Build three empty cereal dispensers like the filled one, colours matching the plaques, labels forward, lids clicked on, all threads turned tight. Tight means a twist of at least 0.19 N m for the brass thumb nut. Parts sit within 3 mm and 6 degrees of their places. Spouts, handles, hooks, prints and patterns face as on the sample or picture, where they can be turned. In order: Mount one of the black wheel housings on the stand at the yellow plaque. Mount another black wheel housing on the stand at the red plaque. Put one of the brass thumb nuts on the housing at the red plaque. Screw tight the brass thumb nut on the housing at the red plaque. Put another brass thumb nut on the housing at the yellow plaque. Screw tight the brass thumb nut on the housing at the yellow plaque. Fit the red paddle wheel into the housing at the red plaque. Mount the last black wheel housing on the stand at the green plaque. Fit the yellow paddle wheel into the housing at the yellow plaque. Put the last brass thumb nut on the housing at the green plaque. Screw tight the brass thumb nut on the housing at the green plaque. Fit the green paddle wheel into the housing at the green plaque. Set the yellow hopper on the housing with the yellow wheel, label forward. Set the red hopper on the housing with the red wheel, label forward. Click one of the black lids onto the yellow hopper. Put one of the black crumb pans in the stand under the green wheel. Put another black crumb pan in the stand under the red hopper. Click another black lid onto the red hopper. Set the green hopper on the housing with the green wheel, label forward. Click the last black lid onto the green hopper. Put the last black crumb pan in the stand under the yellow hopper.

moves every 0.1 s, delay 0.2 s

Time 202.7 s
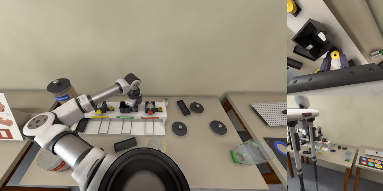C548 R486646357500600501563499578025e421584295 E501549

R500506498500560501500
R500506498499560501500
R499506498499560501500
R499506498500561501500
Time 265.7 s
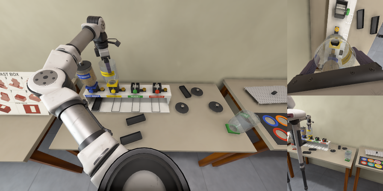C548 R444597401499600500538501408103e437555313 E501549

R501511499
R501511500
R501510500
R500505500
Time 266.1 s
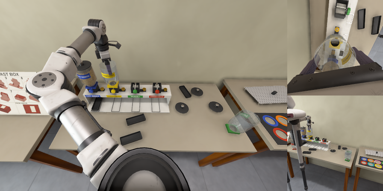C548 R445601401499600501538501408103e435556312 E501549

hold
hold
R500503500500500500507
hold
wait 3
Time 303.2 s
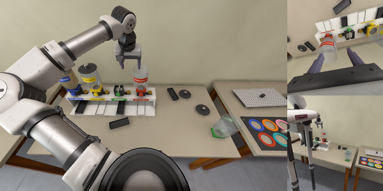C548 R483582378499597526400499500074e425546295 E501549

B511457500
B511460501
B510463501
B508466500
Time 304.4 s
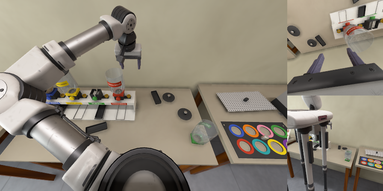C548 R483582378499597526400499499074e427546295 E501549

hold
hold
R505509502
R511519504500499500500
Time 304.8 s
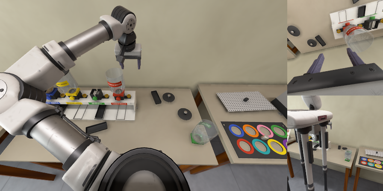C548 R483582378499597526400499499074e427546295 E501549

R518531507500498500500
R523538509500498500500
R526544510500497500500
R526547510500496500500
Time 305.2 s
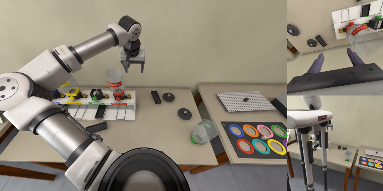C548 R488591380498597526400499498074e428548299 E501549

R526548510500495500500
R526548510500495500500
R525547510500495499500
R525547509500495499500
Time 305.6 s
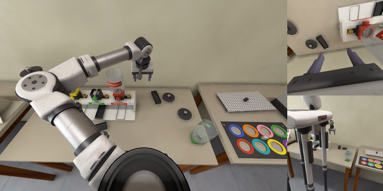C548 R499610384496597526400499492074e433555308 E501549

R525548509500494500500
R526548510500494500500
R525548510500495500500
R525547510500495500500
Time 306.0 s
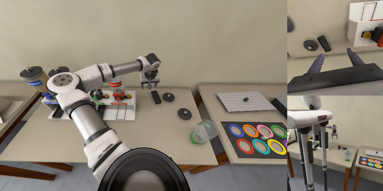C548 R510632389494597525402499483074e442565321 E501549

R526547510500495500500e524528520
R527546510501496500500
R526543510501497500500
R525538509501497500500
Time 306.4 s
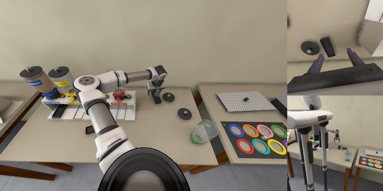C548 R521651394493597525403499476074e452576330 E501549

R520530507
R515521505
R507511503
hold
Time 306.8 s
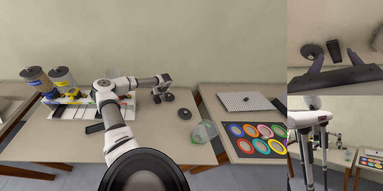C548 R528663397492596525404499473074e460582334 E501549

hold
R500499500
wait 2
R500509501
R500518501499500500500
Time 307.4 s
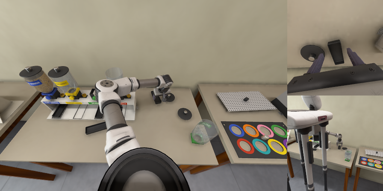C548 R530665397492596525404499473074e462584335 E501549

R500526501
R500527501
R500523500500500499500
R500517499
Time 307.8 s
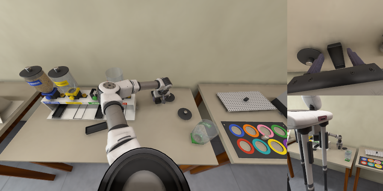C548 R530672398492597524404499473074e464587335 E501549

R500508500e500508498
R500503500
hold
R499500500500500500475
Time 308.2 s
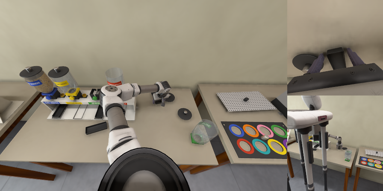C548 R530679398493597524404500473074e465592335 E501549

hold
hold
hold
hold
hold
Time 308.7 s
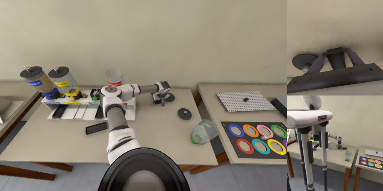C548 R530679398493597524404500473061e464592335 E501549

hold
hold
R500490500500500500496
R500481499
R499479493
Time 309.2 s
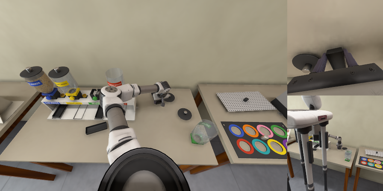C548 R530679398493597524404500473052e464592335 E501549

R499485484
R496490471
R493494459
R489498450
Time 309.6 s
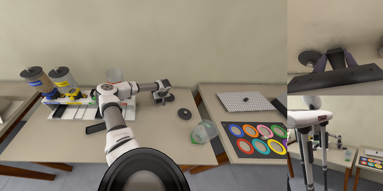C548 R529671394493597525404500473052e461588334 E501549

R486499447e473498483
R484500447e473501481
R482501447
R478501448
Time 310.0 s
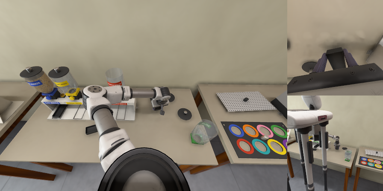C548 R525670373493597525404500473052e451585328 E501549

R475500450
R472500453500501500500
R468499456500503500500e467492465
R463499460499504500500
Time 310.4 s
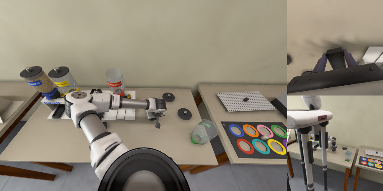C548 R514670350493597525403500474052e436583316 E501549

R458498465499505500500
R454497473500505500500
R450497481500506500500
R447496492500506500500e479466447
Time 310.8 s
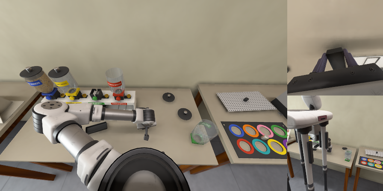C548 R500670336495597525402500480052e426579302 E501549

R446496502500506500500e486465453
R448497514500506500500e493466466
R451498523500506501500e499471481
R455499533501505501500
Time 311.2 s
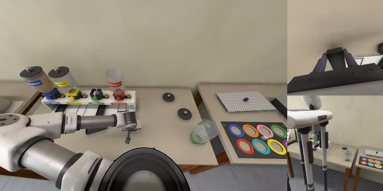C548 R479669334497597525401500488052e416565281 E501549

R461500539501505501500e500495498
R470503542501505500500e499510504
R480506541501504500500e502515515
R490508535e504512520
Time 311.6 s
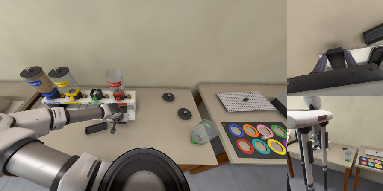C548 R460668349499597525400499497052e416559277 E501549

R497507526500502501500e504510518
R500504513500501500500e502507509
R500501505e500502502
hold
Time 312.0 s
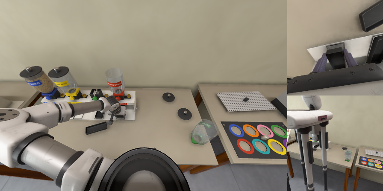C548 R457671360499597525400499500052e417562283 E501549

hold
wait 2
R500500499
hold
hold
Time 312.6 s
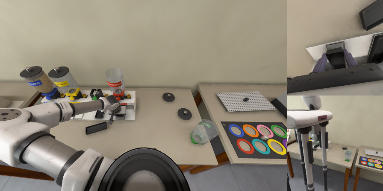C548 R457671360499597526400499499052e418563284 E501549

hold
R498505502504500500500
R497510504507501501500
R497514503
R499513501503500500500
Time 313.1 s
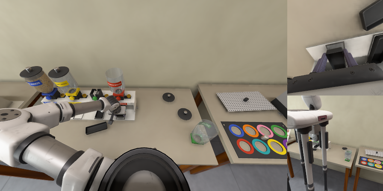C548 R456673360499596529400499499052e417565282 E501549

R500509498
R500504495500500500500
R500502496496500500500
R499502499493500500500
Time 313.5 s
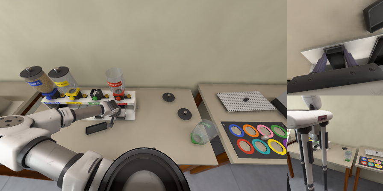C548 R456677361499595532400499500052e416569281 E501549

R500502500494500500500
R500501500497500500500
hold
hold
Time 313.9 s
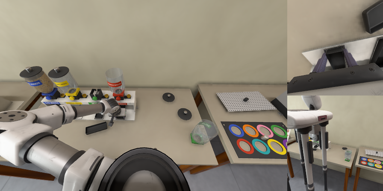C548 R456677360499597526400499500052e417566285 E501549

R500501500500500500513
hold
hold
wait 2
R500500500
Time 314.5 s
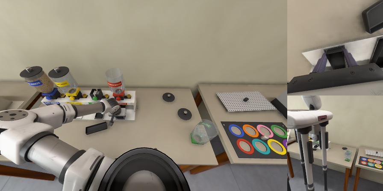C548 R456677360499597526400499500056e418566285 E501549

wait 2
R500490500
R501481500
R509478501
R520483501499499500480
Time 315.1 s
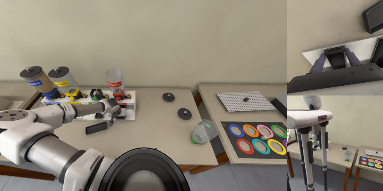C548 R456675360499597526400499500065e418563284 E501549

R535488502499498500500
R546490502499496499500
R554492502498494499500
R556493503497493498500
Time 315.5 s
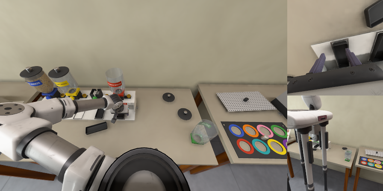C548 R466668361498597525400499498065e421561290 E501549

R557495503497492498500
R556495503496490498500
R556495503496489498500
R556495503496487497500
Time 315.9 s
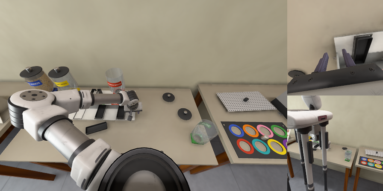C548 R489666362498598521401501487045e429564305 E501549

R557495503496487497500
R556496503495486498500
R556496503495486498500e537515534
R556496503495486498500
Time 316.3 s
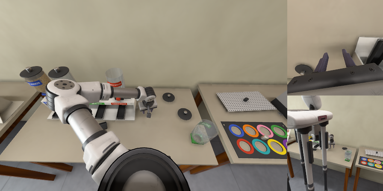C548 R509664364498599516404503472045e438567317 E501549

R556495503495486498500
R557496504496486499500
R557496504496487499500
R556497504496488499500
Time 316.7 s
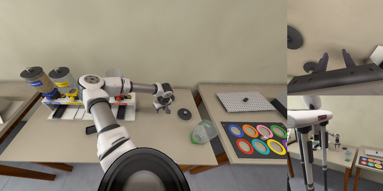C548 R532662365499600509412503453045e454573331 E501549

R555497504496489500500
R556499504497490500500
R553501504498492500500
R548504504498493499500
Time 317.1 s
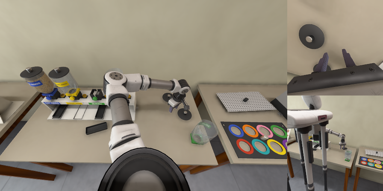C548 R556661367498600503422501438045e474577340 E501549

R536508503499495500500
R523512502499497500500
R510509501
hold
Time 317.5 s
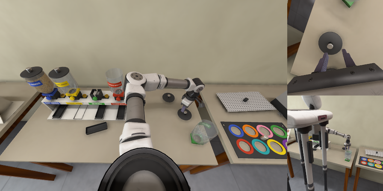C548 R575662369498600499429498430045e493581344 E501549

hold
R500499500
hold
hold
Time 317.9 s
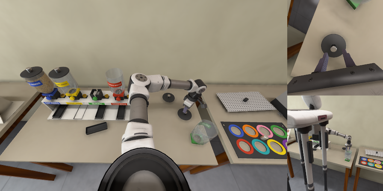C548 R578665369498600499429498429045e496582344 E501549

R502509501
R504518501501499500500
R504526501
R503526501
R501523500
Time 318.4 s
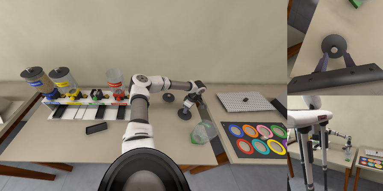C548 R579668370498600499430498429045e497584344 E501549

R501517500
R500510500
hold
hold
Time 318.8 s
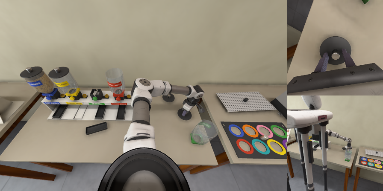C548 R579678370498600500430499429045e500590343 E501549

R500499500500500500471
hold
hold
hold
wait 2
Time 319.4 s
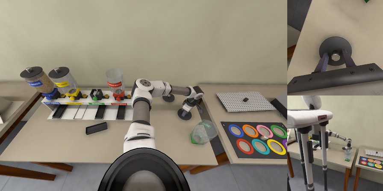C548 R579678370498600500430499429045e500590343 E501549

hold
hold
hold
R500500500500500500490
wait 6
R499490500
R498478500
R493465502
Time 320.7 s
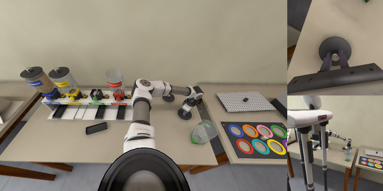C548 R579678370498600500430499429023e499589343 E501549

R486459502
R478454504
R471454505e467477498
R467454506e466478495
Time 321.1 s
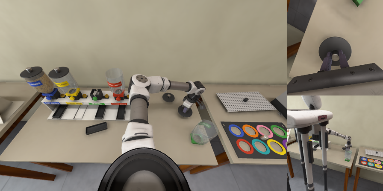C548 R576666370499600500430499429023e495582344 E501549

R466456506e464476492
R465456505
R463458505500500500500
R463457506
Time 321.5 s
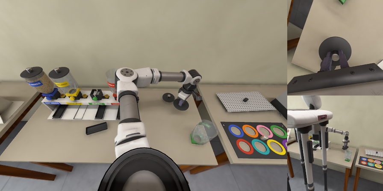C548 R562645372499600500430499429023e478570341 E501549

R462459506
R461461506
R459462506
R458462506
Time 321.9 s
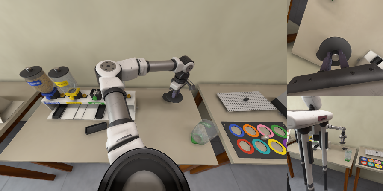C548 R548629374499600500430500429023e468562336 E501549

R458463506
R457464506
R456465506
R455466506
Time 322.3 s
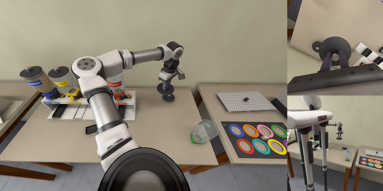C548 R532614376499600500430499429023e456555328 E501549

R455468506
R454469506
R453471507
R451473506
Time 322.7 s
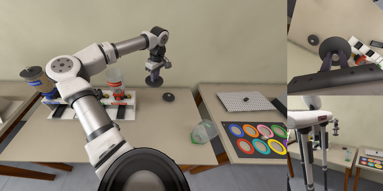C548 R513600378499600500430499429023e446549319 E501549

R450475506
R449477506
R448479506
R447484506
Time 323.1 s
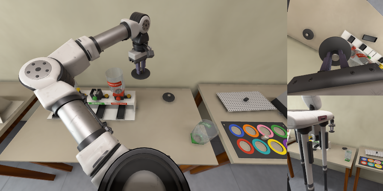C548 R493589380499600500430499429023e438546311 E501549

R446489506
R448497506
R453504505
R466510503
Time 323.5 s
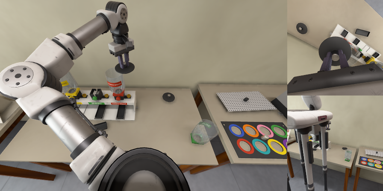C548 R469582382499600500430499429023e432546303 E501549

R479513502
R490509501
hold
hold
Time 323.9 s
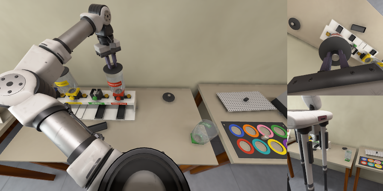C548 R456586383499600500430499429023e429549300 E501549

hold
hold
R504503500
R506506500501500500500
R505510500
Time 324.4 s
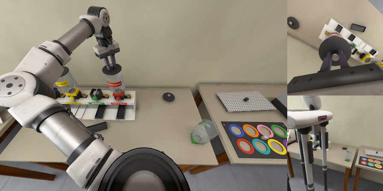C548 R456586383499600500430499429023e429549300 E501549

R502511500
R501511500
R500509500
hold
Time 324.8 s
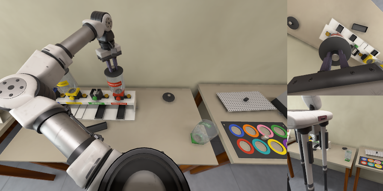C548 R458591383499600500430499429023e428551300 E501549

R501503500
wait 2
R501508500
R501512500
R501515500
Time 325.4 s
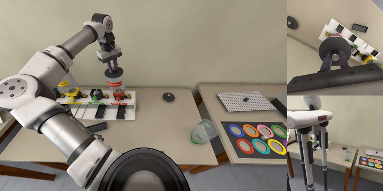C548 R458591383498600500430499429023e428551301 E501549

R501517501
R501518501
R501519501
R501519500
